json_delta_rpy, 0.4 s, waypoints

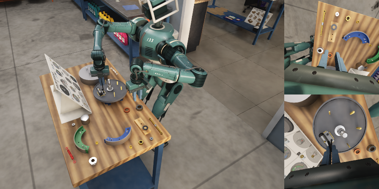R 483 65 145, 0 0 -100, -94 35 0, 4. L 384 359 207, -1 -1 -100, 100 1 -1, 22. Base. Camera 767 1065 947, -38 -64 -67, -87 50 1

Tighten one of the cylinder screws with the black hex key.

{"right": {"position": {"x": -2.0, "y": 0.3, "z": -0.1}, "rotation": {"roll": 0.3, "pitch": -0.2, "yaw": 55.2}, "grip": 0.00}, "left": {"position": {"x": -0.1, "y": -0.5, "z": -0.1}, "rotation": {"roll": -0.9, "pitch": 0.1, "yaw": 0.1}}, "base": {"forward": -0.6, "left": -0.1, "turn_left": 0.0}}
